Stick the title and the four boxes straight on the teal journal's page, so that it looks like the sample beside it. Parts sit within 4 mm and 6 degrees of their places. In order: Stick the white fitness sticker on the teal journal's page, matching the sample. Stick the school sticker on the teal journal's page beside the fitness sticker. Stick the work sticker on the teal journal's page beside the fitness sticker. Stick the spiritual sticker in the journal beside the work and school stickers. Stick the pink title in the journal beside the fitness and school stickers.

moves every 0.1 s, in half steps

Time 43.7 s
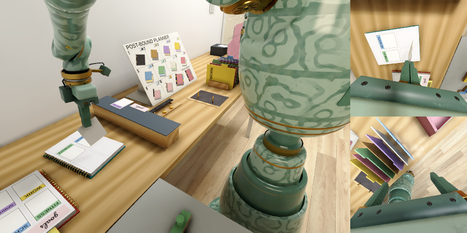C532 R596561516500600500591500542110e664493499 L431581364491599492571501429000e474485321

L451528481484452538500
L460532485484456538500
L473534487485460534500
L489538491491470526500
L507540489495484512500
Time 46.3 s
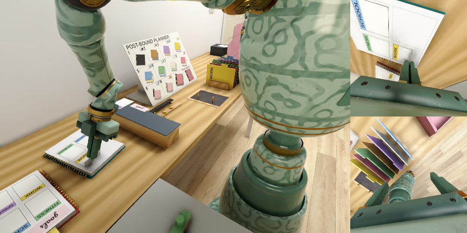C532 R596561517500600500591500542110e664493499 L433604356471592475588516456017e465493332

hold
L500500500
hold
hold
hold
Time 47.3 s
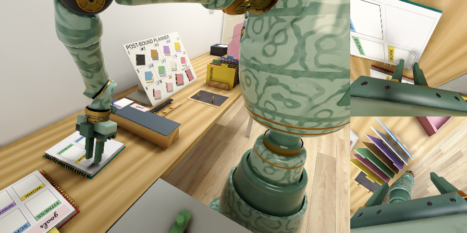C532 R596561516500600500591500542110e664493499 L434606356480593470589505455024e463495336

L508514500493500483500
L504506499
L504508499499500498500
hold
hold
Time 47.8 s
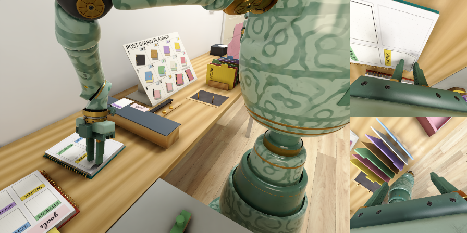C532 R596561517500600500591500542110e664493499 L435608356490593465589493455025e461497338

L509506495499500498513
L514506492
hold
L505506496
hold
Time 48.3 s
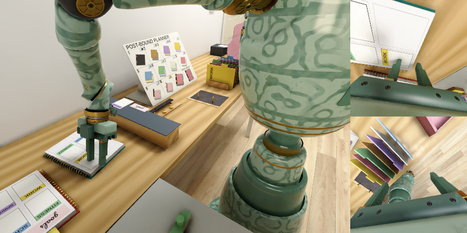C532 R596561517500600500591500542110e664493499 L436607355489593465589494456038e462497337

hold
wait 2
L503498497
L496490499
L467492508502500501500
L446498516504500505500
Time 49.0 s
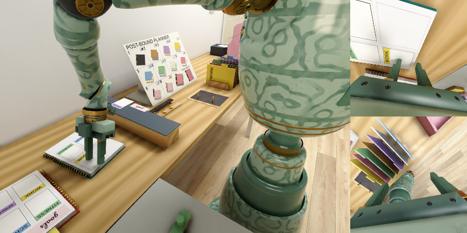C532 R596561516500600500591500542110e664493499 L434606355490593466589494455038e462496337

L458508513
L483514505
L498512499501500504500
hold
L500508500504500505500
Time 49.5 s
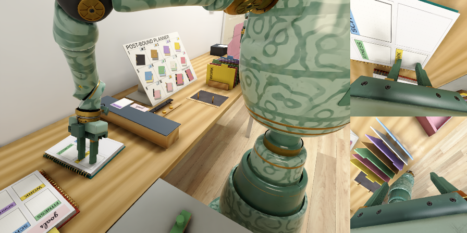C532 R596561517500600500591500542110e664493499 L428608357486593467590498456037e461498340

L500506500504500507500
L502506499
hold
hold
L502488499
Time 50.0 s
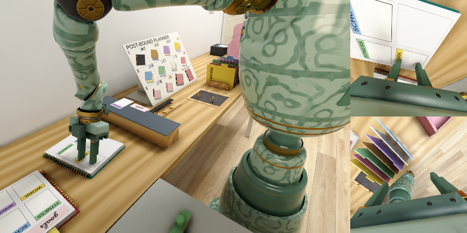C532 R596561517500600500591500542110e664493499 L428608357484593469590501455037e461498339

L502468501501504502500
L502448506499514498500
L506440519498526492500e516478470
L512448547495538489500e508492485
L517458572494548487500
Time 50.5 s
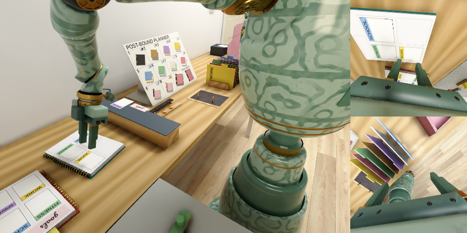C532 R596561516500600500591500542110e664493499 L430595364482594471578495437038e464493333

L521468590494550487500
L522474596494546487500
L524478601494548485500
L526482601494552485500
L526486601494556485500
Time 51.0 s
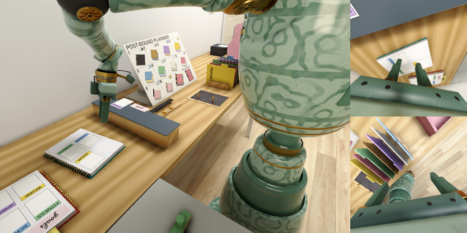C532 R595561517500600500591500542110e664493499 L436589389481595474541483410038e460497342

L525488599493558483500
L523492598493560483500
L522494594491562484500
L523496591493562483500e486516573
L522498589493560483500e490514572
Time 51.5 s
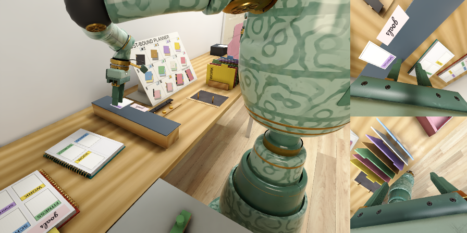C532 R595561517500600500591500542110e664493499 L441587411482596477491475404038e455504359

L521500585494556485500
L521504577494554485500
L517500570494548487500
L513500559497540488500
L510500535498524492500
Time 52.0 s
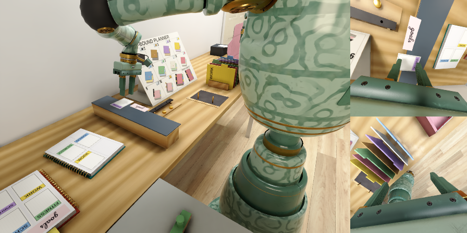C532 R596561517500600500591500542110e664492499 L446588432485597479445474421038e455507375

hold
L500498500
hold
hold
hold
L492514502500500500524
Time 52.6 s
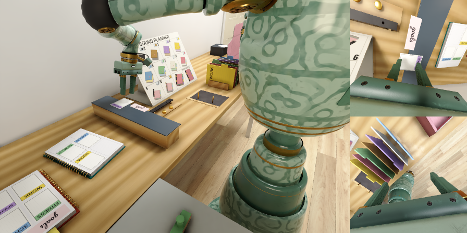C532 R596561517500600500591500542110e664492499 L446588433485597479443474422038e455508377

L485526505
L481532506
L481532506
L485532500
L489532493
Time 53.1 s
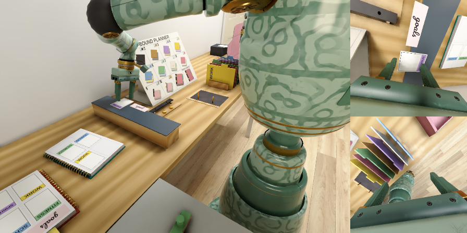C532 R596561517500600500591500542110e664492499 L442595434485597479443474422062e456511380

L493520490
L495504491
L496490493
L498480494
L496478493
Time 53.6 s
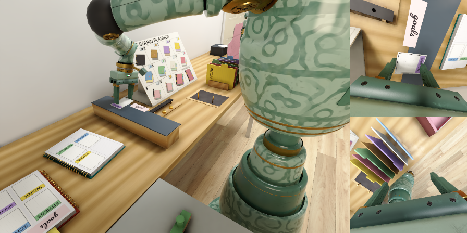C532 R596561517500600500591500542110e664492499 L441597432485597479443474422062e455511379

L493480490
L496488493
L499494498
hold
hold
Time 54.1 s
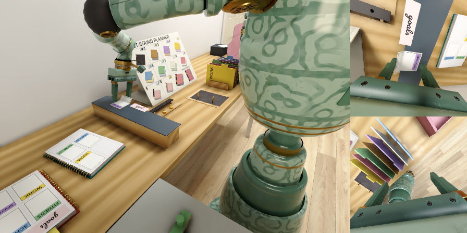C532 R596561517500600500591500542110e664492499 L440594431485597479443474422062e455510377

L499500498500500500466
hold
hold
hold
L502500501
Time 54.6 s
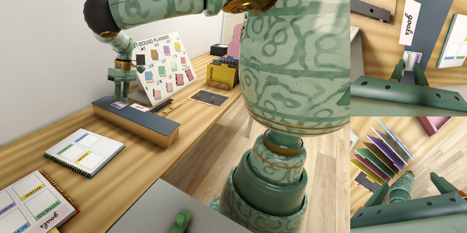C532 R596561517500600500591500542110e664492499 L440594431485597479443474422028e455510377

L510502514
L517506522
L514504519
hold
hold
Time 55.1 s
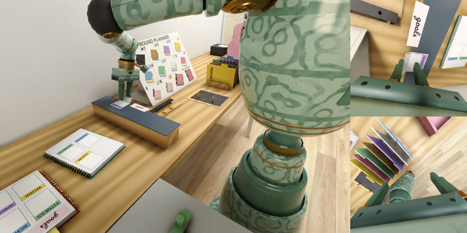C532 R596561517500600500591500542110e664492499 L442595434485597479443474422028e456511380

L499500498
L500500500501500502472
hold
hold
hold
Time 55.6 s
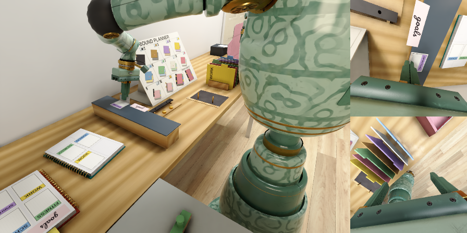C532 R596561517500600500591500542110e664492499 L442595434484596479443474422000e456511380

L501498498
L499490496
L498480492
L494472487
L489466484
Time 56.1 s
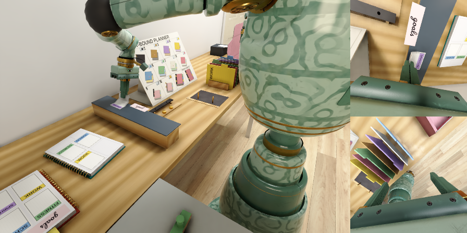C532 R596561517500600500591500542110e664492499 L441592433484597479443474422000e455509378

L486452481
L485440477499502498500
L487438470499514498500
L486442460502528499500
L486458438502544499500
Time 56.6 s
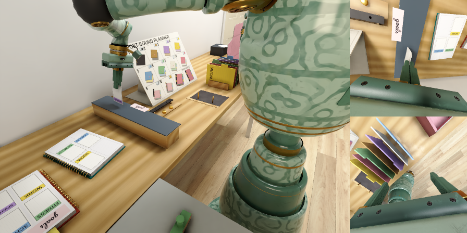C532 R596561517500600500591500542110e664492499 L438577426483597481436475428000e454502368

L484476417501554498500
L486492410499560496500
L487504414498562494500
L491516419498564494500
L491524421500564494500
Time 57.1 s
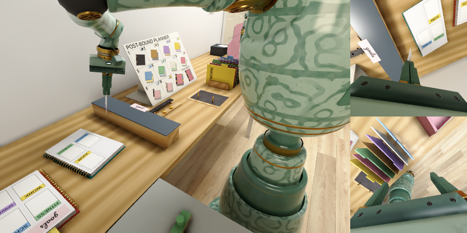C532 R596561517500600500591500542110e664492499 L434576405480598492407478471000e459497343

L490528417500564494500e534482425
L489528415501562496500e538486430
L489532414501560498500
L488534416501556498500
L491540434501552498500
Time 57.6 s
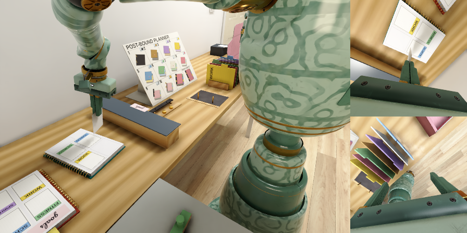C532 R596561516500600500591500542110e664492499 L431584383482598503405482524000e469492326

L495544456502546499500
L505546474500530500500
L516540485
L528532488
L533524484
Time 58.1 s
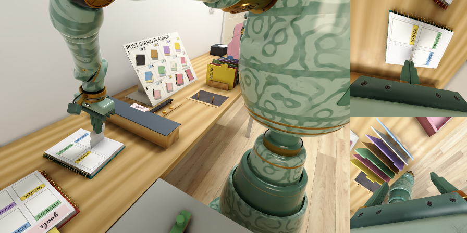C532 R596561517500600500591500542110e664492499 L434595376484598507412483545000e469492326

L529522485e506506492
L522522489
L513514494
hold
hold
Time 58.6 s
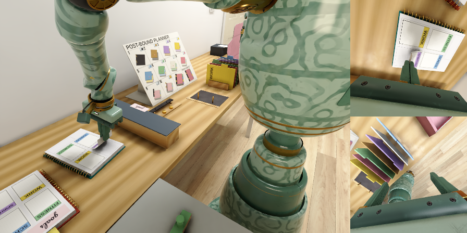C532 R595561517500600500591500542110e664493499 L438599374484598508412483544000e470493325

L500500500
L500502500
L503510497501500498500
L508520491
L510524491
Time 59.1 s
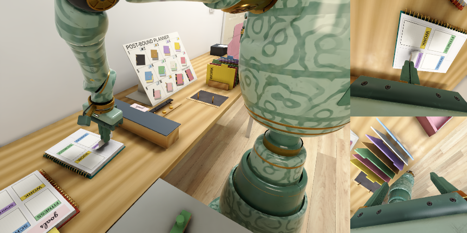C532 R596561517500600500591500542110e664493499 L439602373485599508412483544000e469493325

L509524495
L505522496
L503518497
L502510499
hold
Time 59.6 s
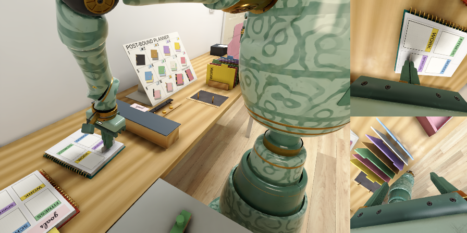C532 R596561517500600500591500542110e664493499 L440606372485599508412483544000e468495328

hold
L500500500500500500500
hold
hold
hold
L500502500499500496524
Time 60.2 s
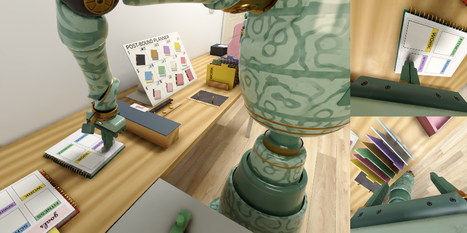C532 R596561517500600500591500542110e664493499 L440606372485599508412483544000e468495328

L500504500498500494500
L500504500
L500500500499500498500
hold
hold
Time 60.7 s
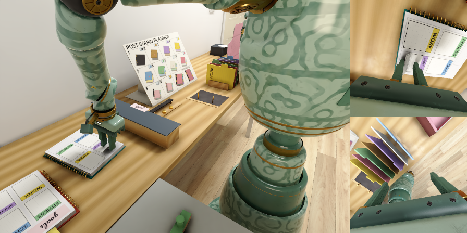C532 R596561517500600500591500542110e664493499 L440607372488599507412486545024e467495329

hold
hold
L505504494489500483500
L508508491482500468500
L510512497485502469500
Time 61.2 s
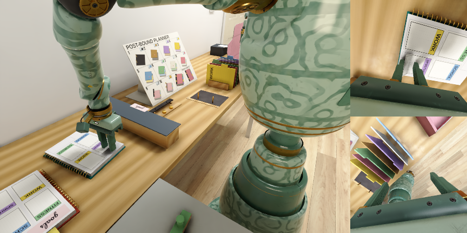C532 R596561517500600500591500542110e664493499 L441608371502600499411502545024e464496332

L508510498492500481500
L506506498
L504508499499500498500
hold
hold
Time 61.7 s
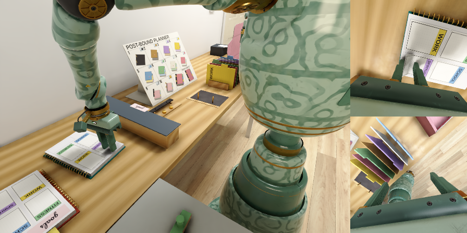C532 R596561517500600500591500542110e664493499 L442608371506600497411507545025e463497335

L511506495499500498513
L517506493
L515506494
hold
hold
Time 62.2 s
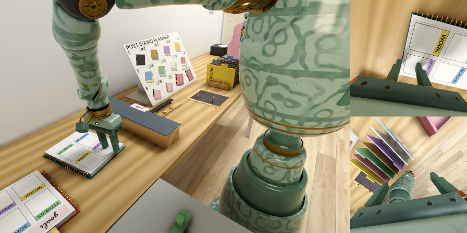C532 R596561517500600500591500542110e664493499 L443608371506600497411506545038e464496334

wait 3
L504498499
L499492502
L477492515502500501500
L459498525504500505500
L468508520
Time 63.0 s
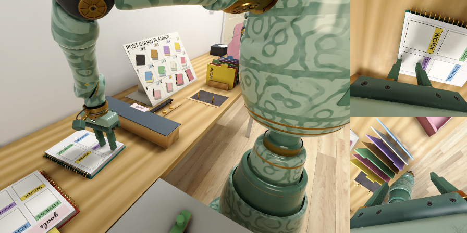C532 R596561516500600500591500542110e664493499 L439607373505600498411505545038e463497336

L486514510501500502500
L498512501501500502500
L500508500501500504500
L499508498504500505500
L500508500504502507500
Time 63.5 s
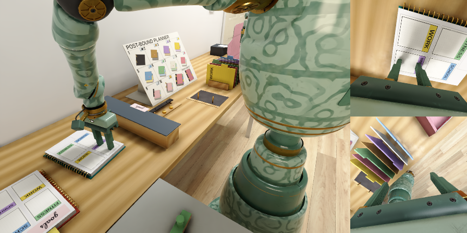C532 R596561517500600500591500542110e664493499 L437609374502600500411501545037e462497337

L500508500504502505500
hold
hold
L501488498501500502500
L502466499501498502500
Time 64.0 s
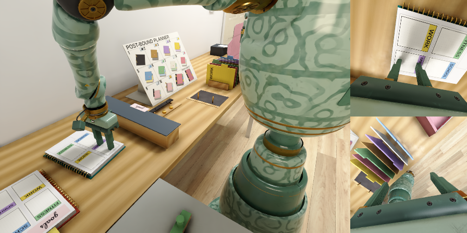C532 R596561517500600500591500542110e664493499 L437608374499600501411499546038e463497335

L501444502497484503500
L504434507490470503500e517486472
L509432524486454502500e507498488
L513434544482442503500
L516436560480436504500
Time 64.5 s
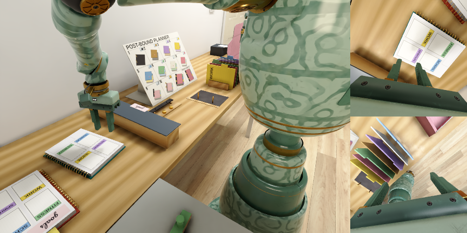C532 R596561516500600500591500542110e664492499 L439592379498600491401499516038e465494331

L518442568478436504500
L518444574478436504500
L515450571480436504500
L508460560486438508500
L500466550491438513500
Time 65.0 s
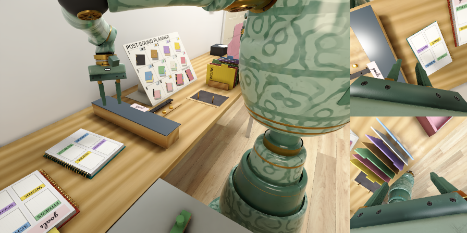C532 R595561517500600500591500542110e664492499 L442578397503597475408492461038e458497346

L492472542499438519500
L485474540502438522500
L482476537503438524500
L484480536502438522500
L489484533503440524500
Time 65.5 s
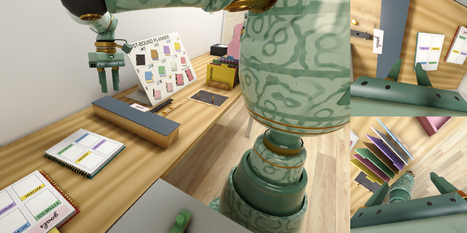C532 R596561517500600500591500542110e664492499 L439572407499597476446479418038e456498353

L496488530502438522500
L506494527503436518500
L516502526501436510500
L523512529499436504500
L528520529500434500500
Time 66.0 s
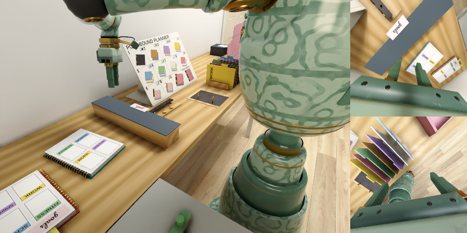C532 R596561517500600500591500542110e664492499 L440571414498597475496475403038e455500360

L531528528499434498500
L534534530499438498500
L536540529500442500500
L535542527502444499500e499516519
L536544523502448499500
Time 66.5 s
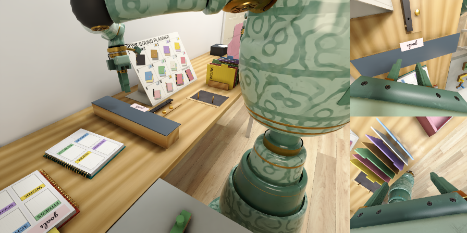C532 R595561517500600500591500542110e664492499 L449580422512597477548474416038e454505366

L536546523502450499500
L537546518499454498500
L534544517499460498500
L522526510500476500500
L509508503502490499500
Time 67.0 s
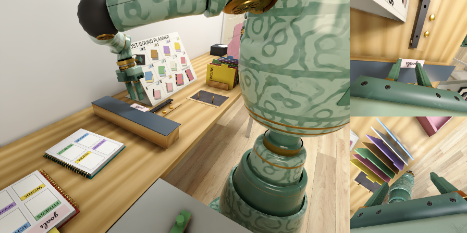C532 R596561517500600500591500542110e664493499 L458591427521596484577474442038e455510369

hold
hold
hold
hold
L500510500500500500524
L502522499
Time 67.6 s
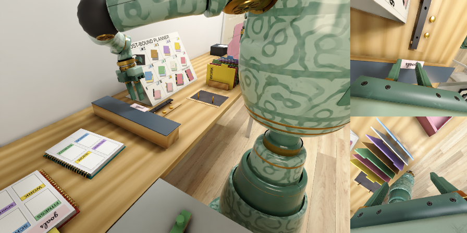C532 R596561517500600500591500542110e664493499 L458592427521597485578474444042e455510369

L507534496
L508534493
L510520493
L508504493
L507490494
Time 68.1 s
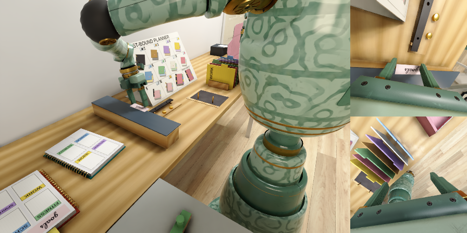C532 R595561517500600500591500542110e664493499 L460598426521597485578474444062e456513370

L505482496
L508478493
L510478493
L508486493
hold
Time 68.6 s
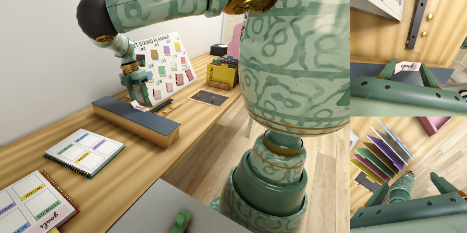C532 R596561517500600500591500542110e664493499 L461594425521597485578474443062e455511367

L502498499
hold
L502500499500500500468
hold
hold
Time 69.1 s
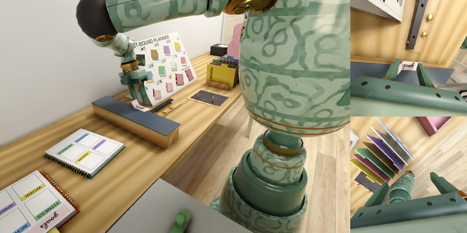C532 R596561517500600500591500542110e664493499 L461594425521597486579475444045e455510367

hold
L501504498
L490508507
L479508515
L483504513
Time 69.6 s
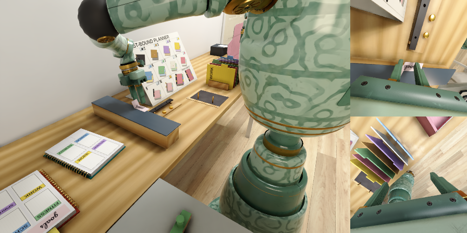C532 R596561517500600500591500542110e664493499 L459595426521597485578474444030e455511369

hold
hold
hold
L499500498
hold
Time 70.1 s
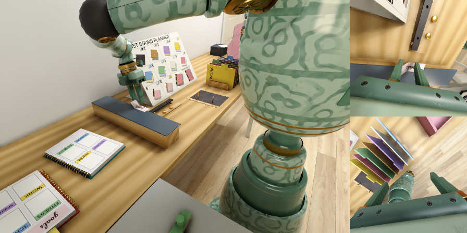C532 R596561517500600500591500542110e664493499 L459595427521597485578474444030e455512370

L499500498
hold
hold
hold
L499498498500500500470
hold
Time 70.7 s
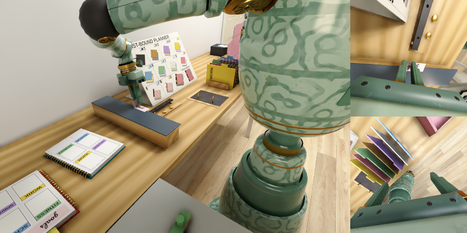C532 R596561517500600500591500542110e664493499 L458595427521597485578474444013e455512370

hold
hold
L502496499
L503486497
L508476493
